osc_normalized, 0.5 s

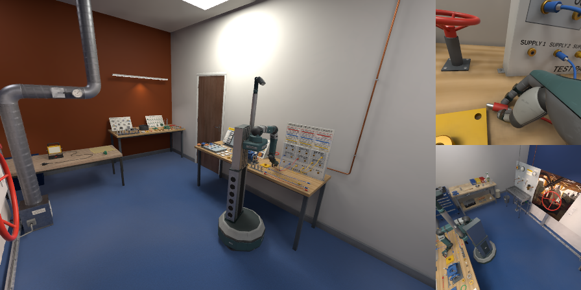R 174 539 795, -34 39 -86, 77 64 -2, 2, tips 15 35 124, 19 59 126, 7 44 68. Base. Camera 607 -1787 1711, -47 84 -28, 86 50 5

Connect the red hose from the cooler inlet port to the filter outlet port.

[-0.001, -0.002, 0.096, 0.000, 0.000, 0.000, 1.00, 0.002, -0.054, 0.030, -0.010, 0.061, 0.035, 0.001, 0.007, -0.019, 0.000, 0.000, 0.000]
